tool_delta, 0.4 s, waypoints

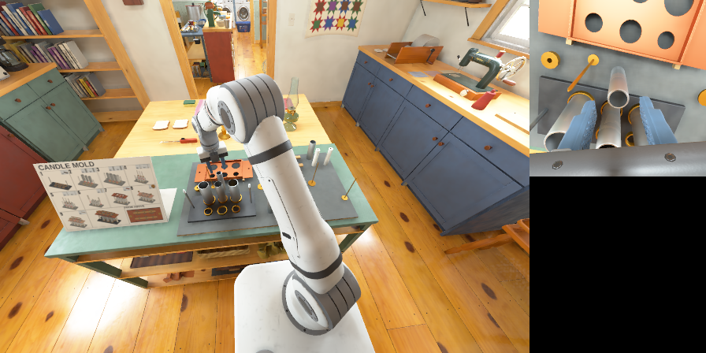R -210 576 549, 0 100 -1, 91 0 41, 47. Base. Head -7 49. Camera 739, 0 75 66, 100 0 0

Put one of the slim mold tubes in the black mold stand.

R501500549500501500501 B500500500 E501500
